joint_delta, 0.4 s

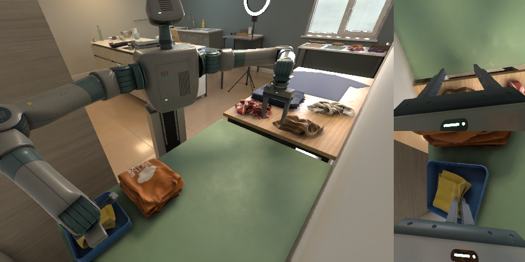R joints 96 62 -124 94 97 -86 -76, 457 -512 48, -42 -12 -90, 87 23 -44, 9. L joints 89 74 -85 131 92 -94 -18, 434 383 204, 0 1 -100, -97 -26 0, 90. Torso joints 685. Base. Camera 936 -346 699, -72 40 -57, 51 86 -4

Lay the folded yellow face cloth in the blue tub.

R497521506523478535507496 B500500500
